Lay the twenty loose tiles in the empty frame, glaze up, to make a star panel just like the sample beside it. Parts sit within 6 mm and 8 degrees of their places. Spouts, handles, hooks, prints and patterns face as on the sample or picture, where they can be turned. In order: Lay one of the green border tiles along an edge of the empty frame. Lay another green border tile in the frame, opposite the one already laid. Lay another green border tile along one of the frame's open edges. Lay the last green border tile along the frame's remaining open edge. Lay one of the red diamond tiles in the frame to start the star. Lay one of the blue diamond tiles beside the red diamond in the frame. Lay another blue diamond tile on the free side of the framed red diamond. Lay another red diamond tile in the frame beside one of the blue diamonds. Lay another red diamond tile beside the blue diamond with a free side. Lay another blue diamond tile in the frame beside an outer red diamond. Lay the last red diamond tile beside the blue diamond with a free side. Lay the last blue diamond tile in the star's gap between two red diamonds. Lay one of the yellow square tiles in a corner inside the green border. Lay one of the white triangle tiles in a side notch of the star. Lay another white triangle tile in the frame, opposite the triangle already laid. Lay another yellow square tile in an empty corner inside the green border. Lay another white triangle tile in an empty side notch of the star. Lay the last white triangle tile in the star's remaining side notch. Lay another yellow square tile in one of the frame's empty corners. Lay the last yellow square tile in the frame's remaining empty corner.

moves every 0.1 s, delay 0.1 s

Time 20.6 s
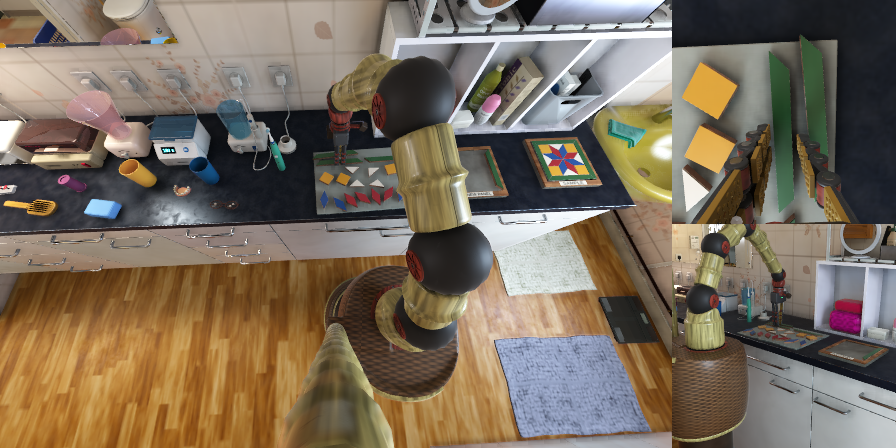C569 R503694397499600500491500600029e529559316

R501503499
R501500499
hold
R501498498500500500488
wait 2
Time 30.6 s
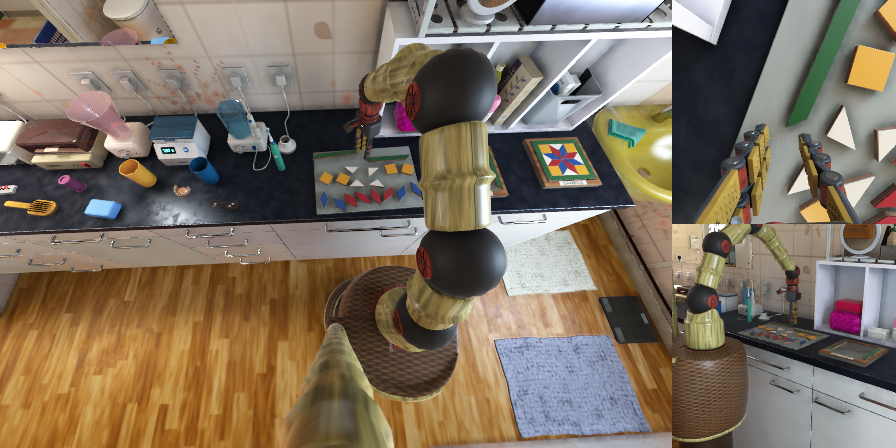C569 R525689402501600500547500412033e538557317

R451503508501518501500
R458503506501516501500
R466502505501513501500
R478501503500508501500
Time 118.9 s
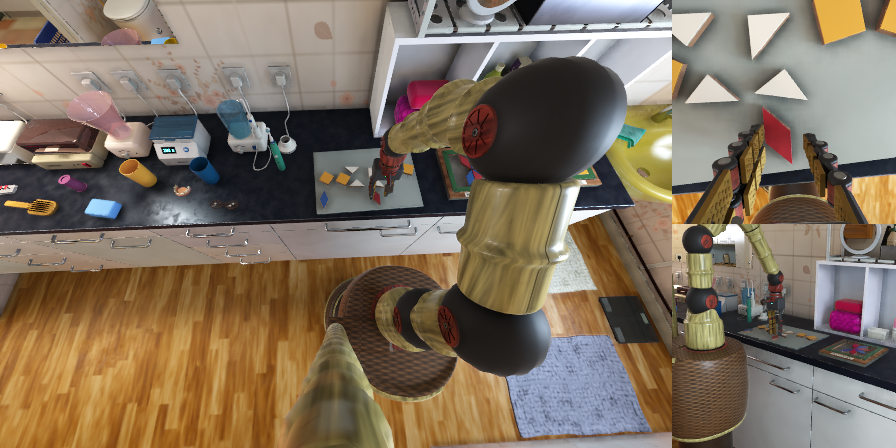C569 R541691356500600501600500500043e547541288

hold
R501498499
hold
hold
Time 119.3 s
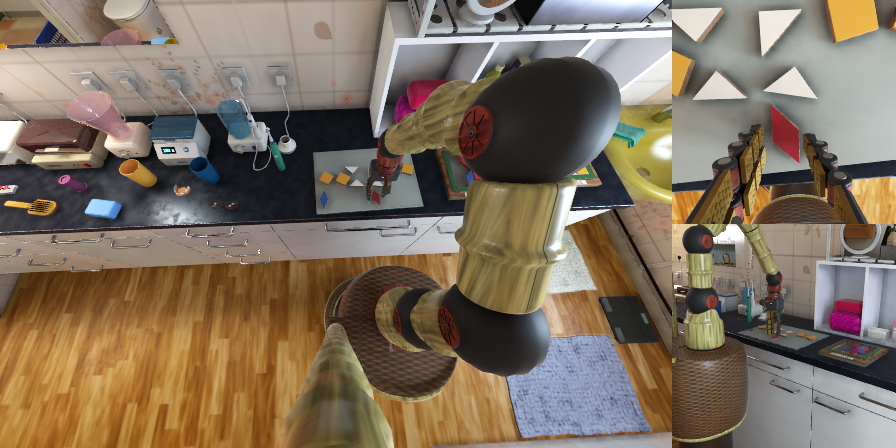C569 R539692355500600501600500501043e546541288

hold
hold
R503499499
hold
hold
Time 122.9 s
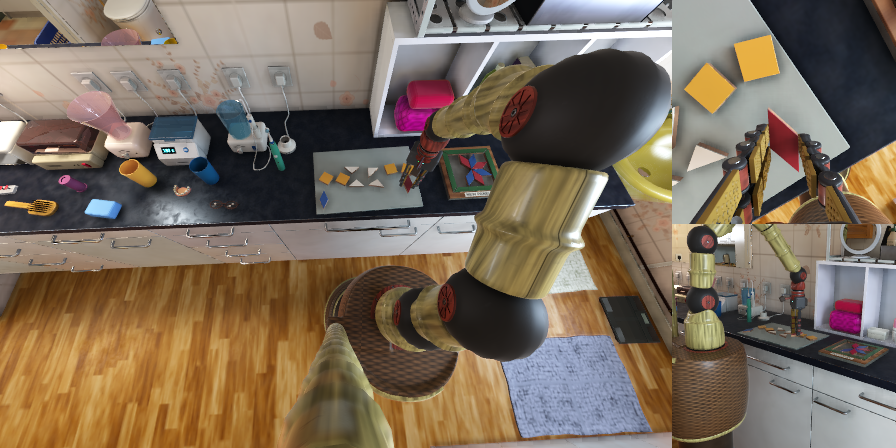C569 R572687365499600500586501450031e559542292

R542498511500520500500
R542498512500520499500
R542499511500520499500
R542499511500519499500
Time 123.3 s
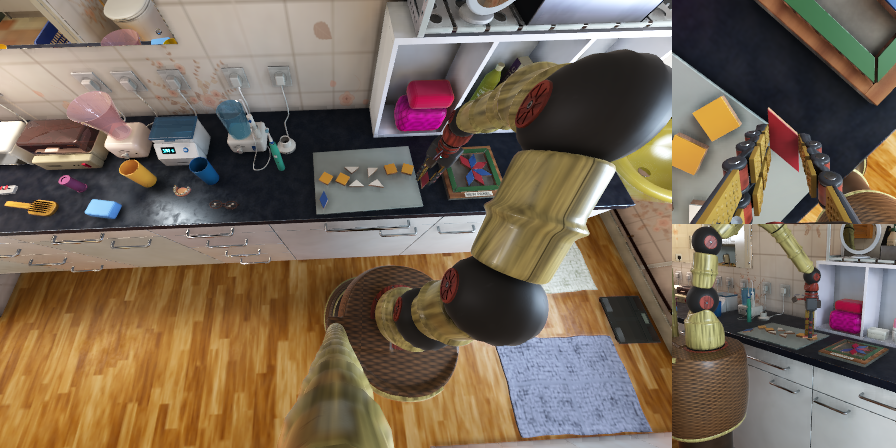C569 R589687370499600501569501427031e566545296

R542499511501519499500
R541499511501520499500
R541501511500520499500
R541502512500520499500
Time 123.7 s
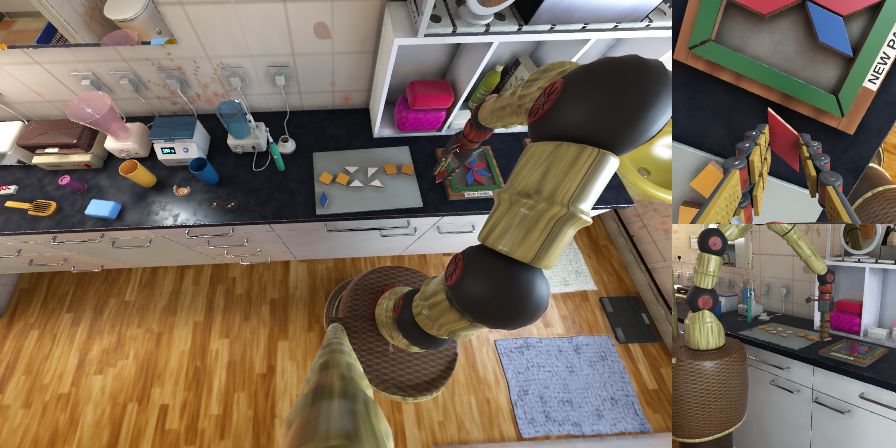C569 R605687375499600501547501412031e574549301

R540503512500519499500
R538503510501518499500
R532503508501516499500
R526501507501513499500
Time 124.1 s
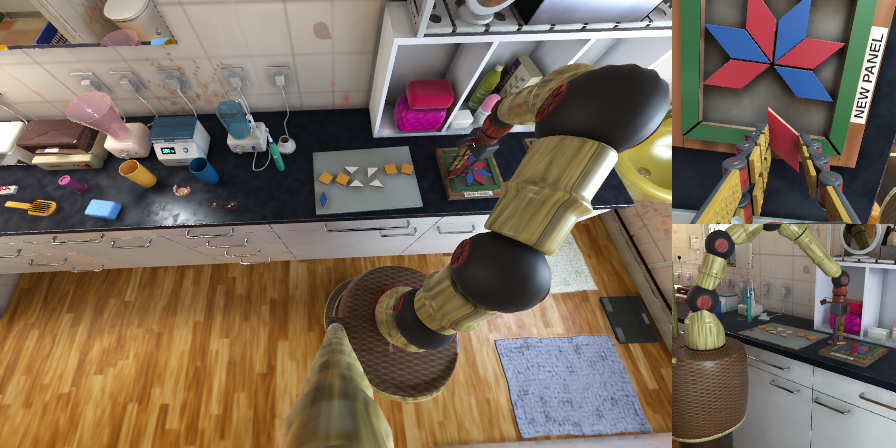C569 R621689380499600500521500402031e582555306

R516500504500509500500
R508500502500505500500
R502500500
R500499499
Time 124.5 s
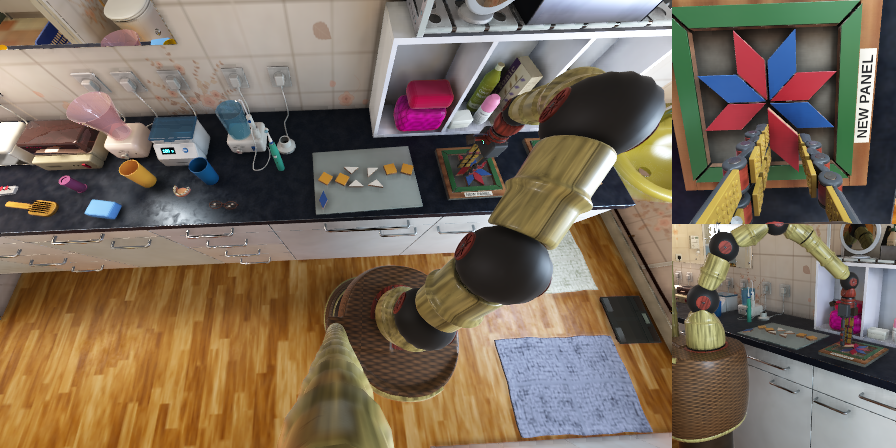C569 R629690382499600501507501400031e586558308

hold
hold
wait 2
R498498499
R497498499
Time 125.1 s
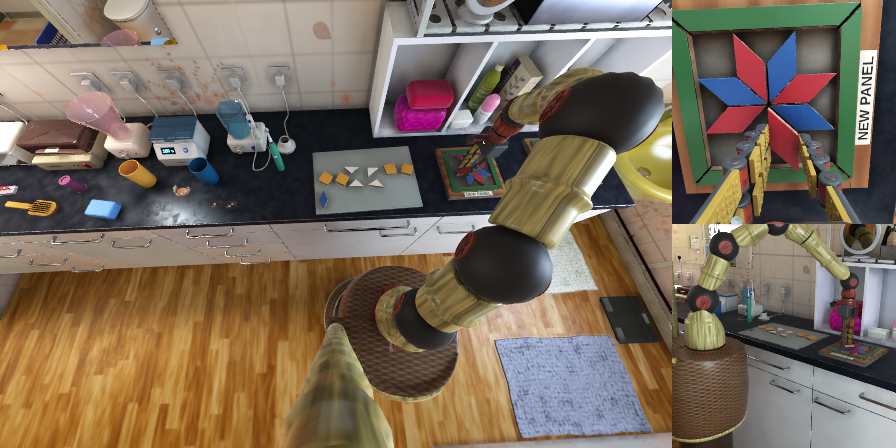C569 R630690383500600501507501400031e587559308

hold
hold
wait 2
R499500499
R499502499
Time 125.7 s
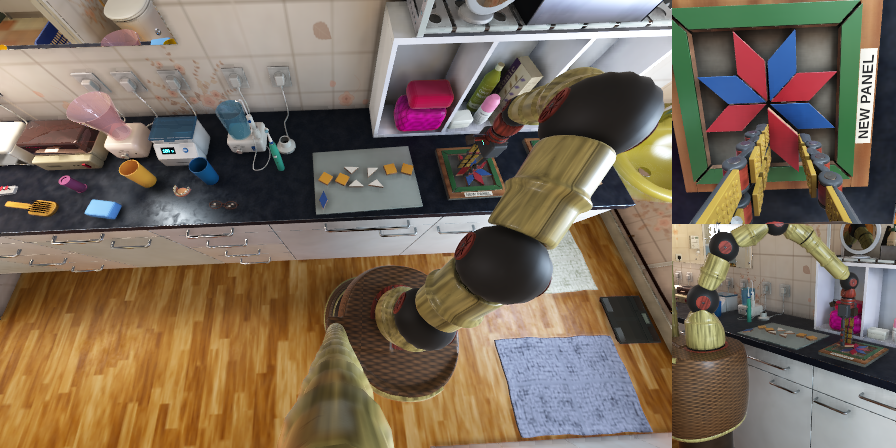C569 R629690383500600501507501400031e587559308

R499504499
R499504499
R499504499
R499504499
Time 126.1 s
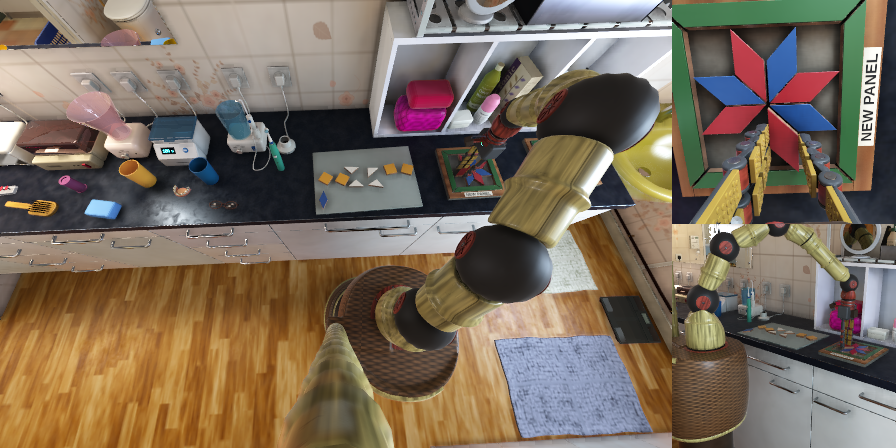C569 R629693382500600501507501400031e587559309

R499503499
R499502499
R499500499
hold
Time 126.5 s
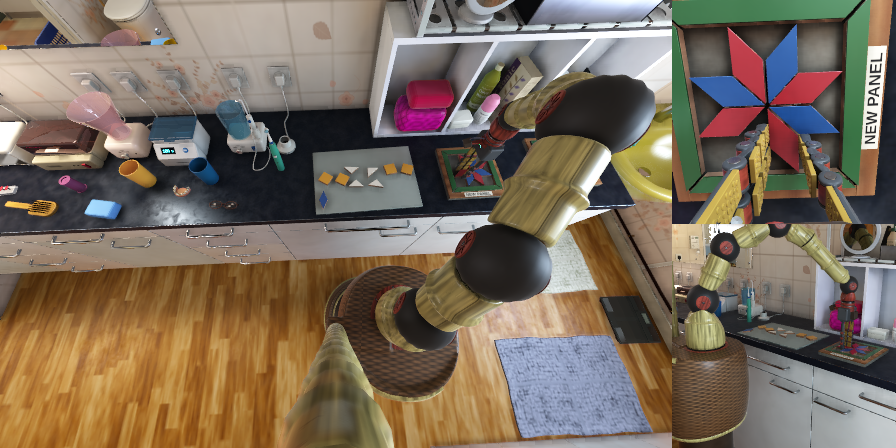C569 R629695382500600501507501400031e587560310

hold
R498498499500500500510
R498498499500500500504
hold
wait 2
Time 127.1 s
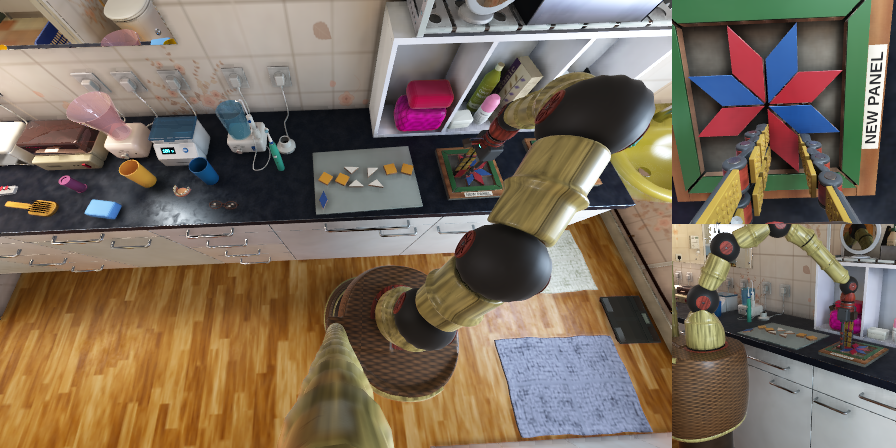C569 R629695382500600501507501400031e587561310

hold
hold
R499495499
R498490499500500500508
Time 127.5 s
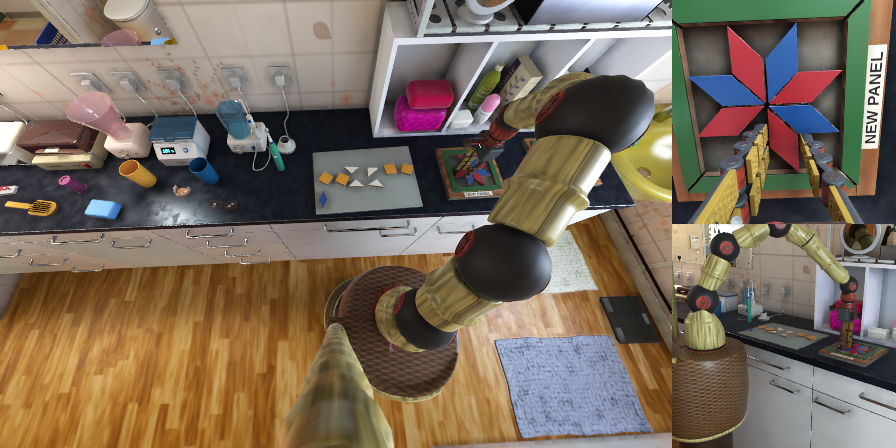C569 R629695382499600501507501400035e587561310

R492486498500498500500
R483485496500494500500
R470487493500489500500
R458490490500484500500
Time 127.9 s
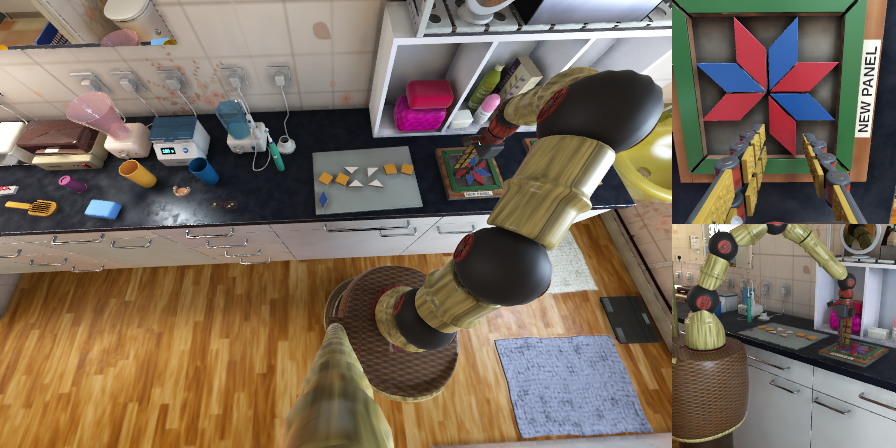C569 R625690382499600501512501401043e585558308

R449493488500481500500
R445495488500479500500
R444497488500479500500
R444499488500479501500
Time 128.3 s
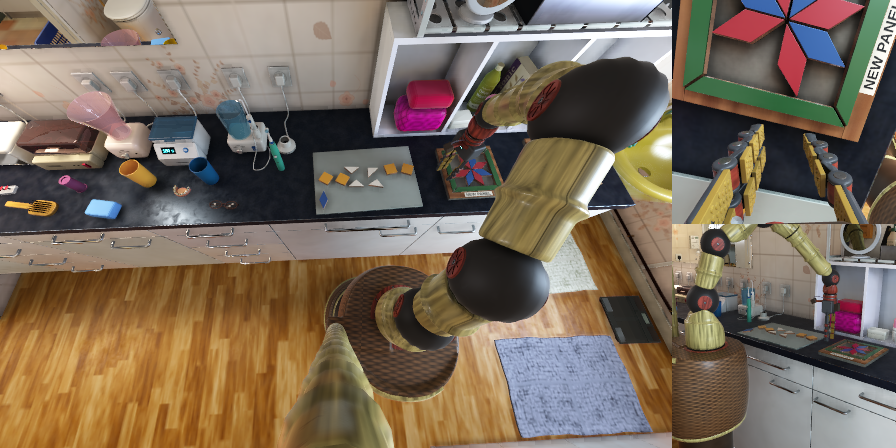C569 R605688377500600501538501408043e575551303

R444499488500479501500
R445499488500479501500
R445498488500479501500
R445499487500479501500
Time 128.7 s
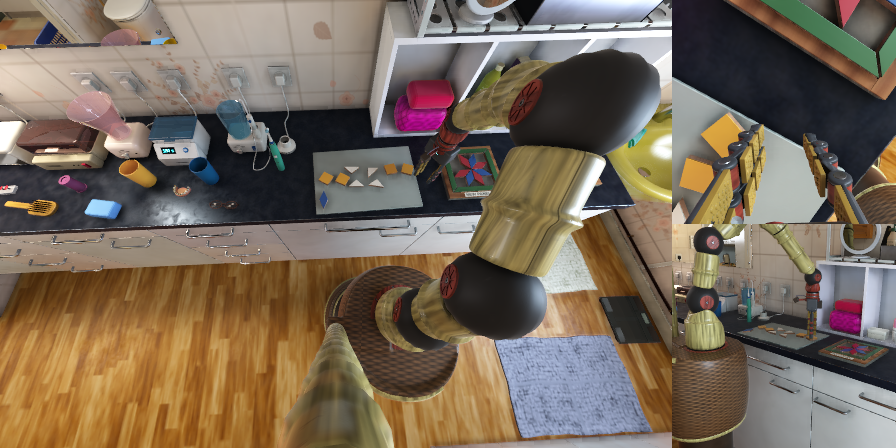C569 R584688373500600501563501423043e565547298

R445499488500479501500
R445498488500479501500
R445498488500479501500
R445499488500479501500
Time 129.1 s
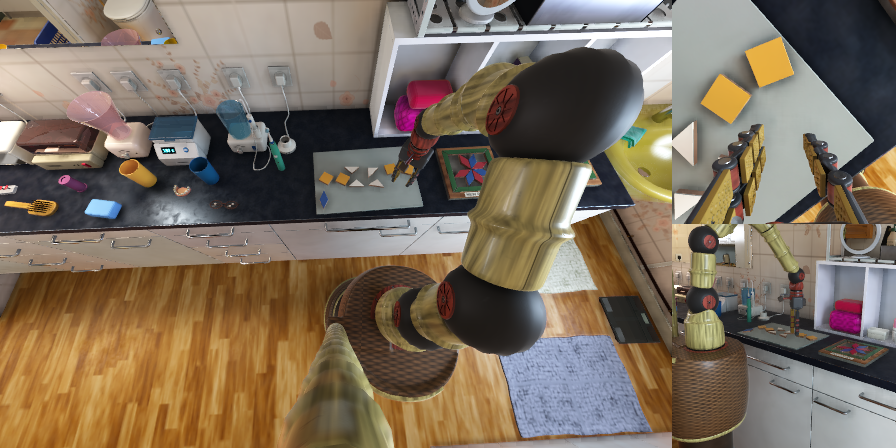C569 R562688368500600501583500444043e556544294

R445499488499479501500
R445499488499479501500
R445498489500479501500
R446499488500479501500
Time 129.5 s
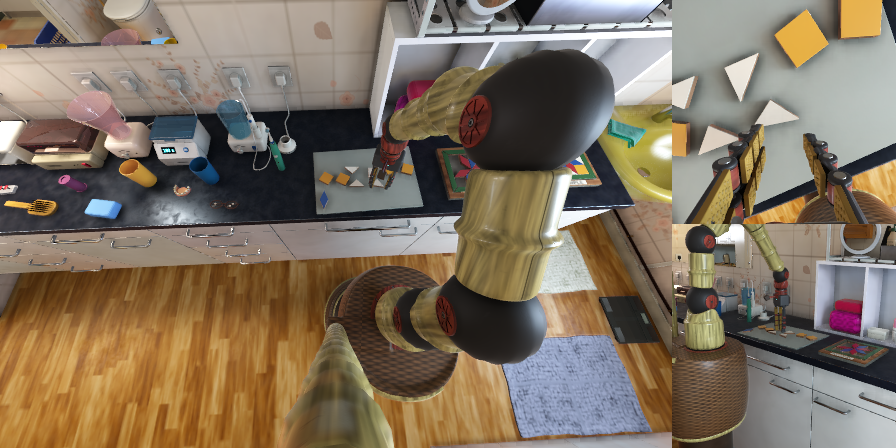C569 R539688363500600501596500471043e547542291

R446499487500478501500
R446500488500478501500
R445501489500479501500
R445503489499479501500
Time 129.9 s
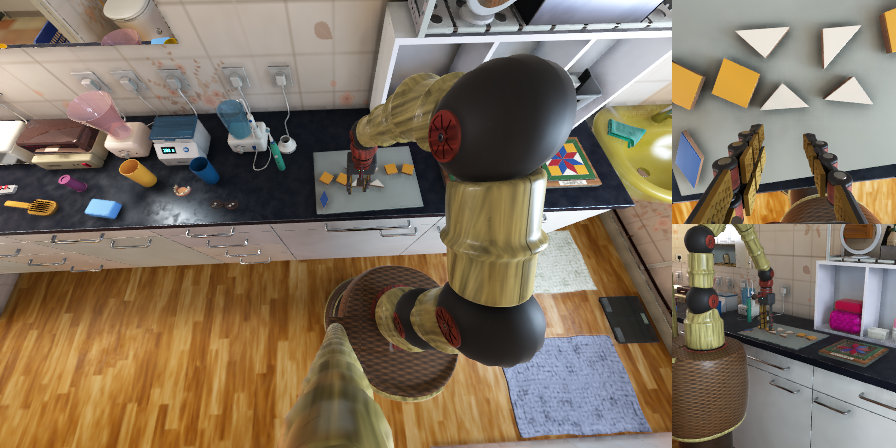C569 R518688359501600501600499501043e539542289

R446504489499480502500
R450504489500481502500
R457503491500483501500
R465503492500486501500
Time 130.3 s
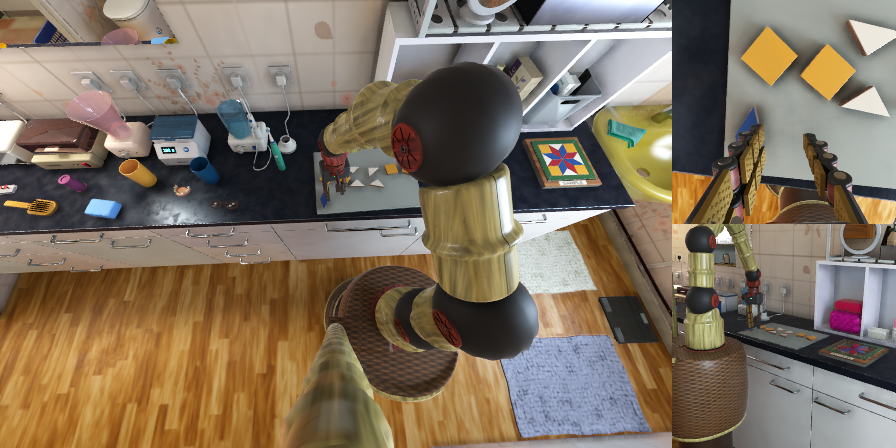C569 R497690354500600501596500528043e530543289

R477502495500491501500
R487501497500495501500
hold
R499499499500499501500
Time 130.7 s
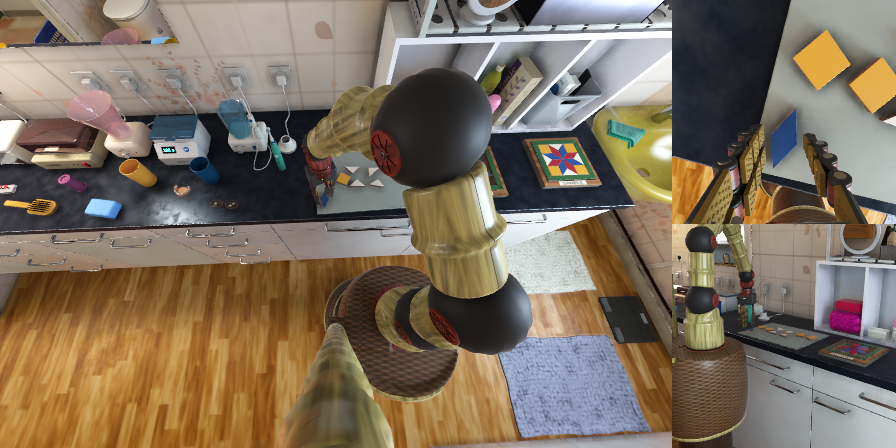C569 R488692352500600500592500539043e525545290

hold
hold
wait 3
R503498499
hold
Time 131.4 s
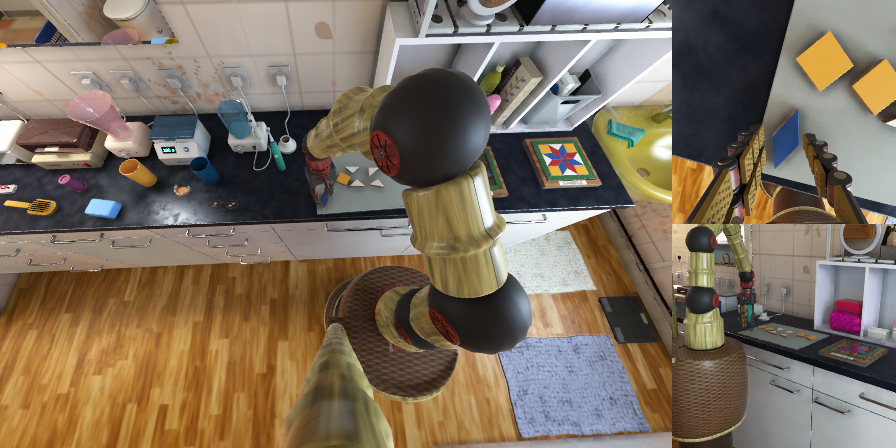C569 R488692352499600500592500539043e524545290

hold
hold
R501501499
R501504499
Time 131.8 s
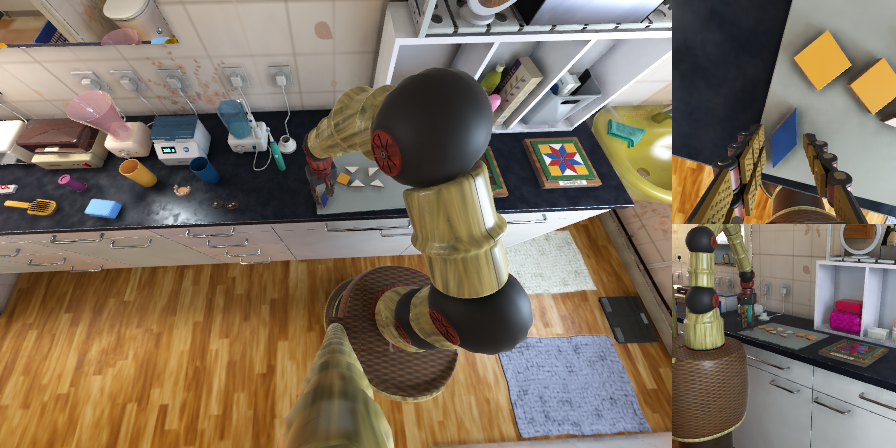C569 R488692352499600500592500539043e525545290

R501506499
R501506499
R501504499
R501502499
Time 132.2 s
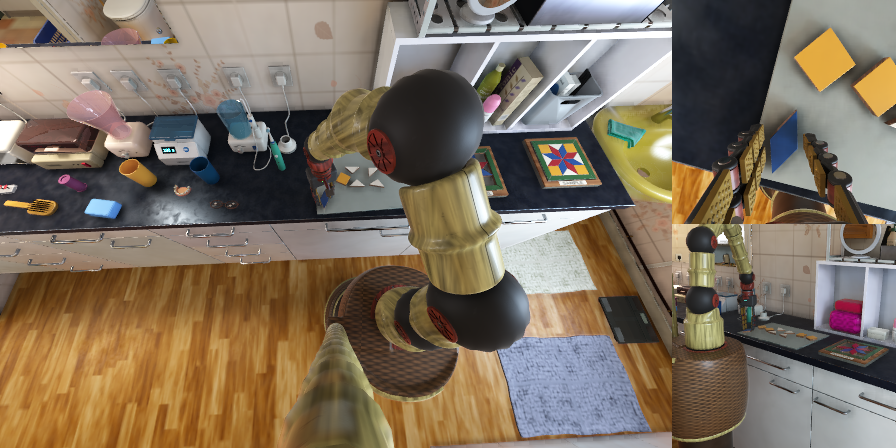C569 R489695352500600500592500539043e524546291

hold
hold
R501498499500501500485
hold
hold
